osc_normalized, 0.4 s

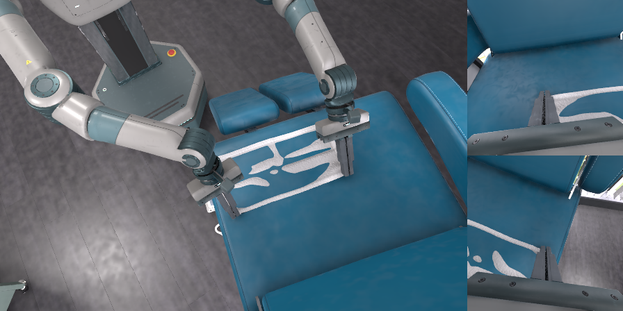R 894 -2 686, 47 0 -88, 0 -100 0, 2. L 974 334 687, 67 -17 -72, -25 -97 0, 3. Camera 1026 -30 1472, -32 14 -93, 54 84 -6

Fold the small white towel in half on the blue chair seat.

[0.000, -0.001, 0.000, 0.000, 0.000, 0.000, 0.96, -0.002, 0.001, -0.001, 0.000, 0.000, 0.000, 1.00]
